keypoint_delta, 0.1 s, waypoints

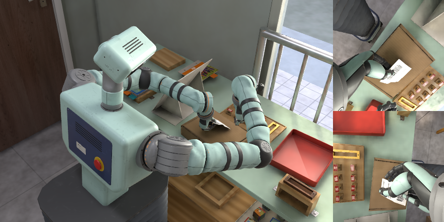R 295 980 1174, -2 67 74, 0 74 -67, 29, tips 13 18 104, 18 60 105, 3 60 105. L 196 1016 1167, 64 50 58, 41 -87 28, 0, tips 13 -37 104, 17 -44 104, 4 -44 104. Base. Camera 1139, 0 63 77, 100 0 0

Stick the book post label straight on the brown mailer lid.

R480520530500495504501502499t500501501i500500500m500499500 L498515499501500499501500499t504472485i499514493m500508495 B500500500
